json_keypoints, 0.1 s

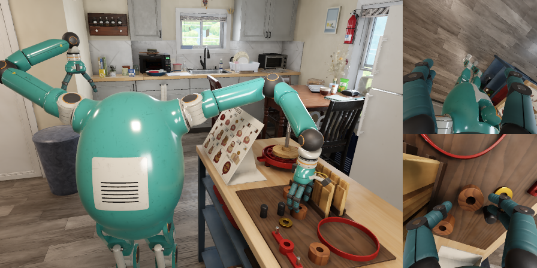R -192 -606 61, 0 0 -100, -66 75 0, 67, tips 0 -42 145, 12 41 147, -12 41 147. L 323 324 338, 0 0 -100, 64 -77 0, 126, tips 0 75 145, 12 -74 147, -12 -74 147. Base. Camera -942 -246 605, 93 -2 -36, -2 -100 1
{"right": {"points": [-192.8, -605.7, 180.9, -163.8, -638.2, 61.0, -220.9, -573.2, 60.8], "thumb": [0.0, -42.4, 145.3], "index": [11.5, 41.2, 146.7], "middle": [-11.5, 41.3, 146.5]}, "left": {"points": [322.8, 324.1, 458.3, 369.5, 267.4, 338.5, 276.2, 379.7, 338.0], "thumb": [0.0, 75.1, 145.4], "index": [11.5, -74.0, 146.6], "middle": [-11.5, -74.0, 146.6]}, "base": [0.0, 0.0, 0.000]}

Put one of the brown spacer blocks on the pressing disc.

{"right": {"points": [-192.7, -605.6, 160.9, -166.8, -634.8, 41.0, -217.9, -576.6, 40.8], "thumb": [0.0, -37.4, 145.3], "index": [11.5, 36.2, 146.7], "middle": [-11.5, 36.3, 146.5]}}
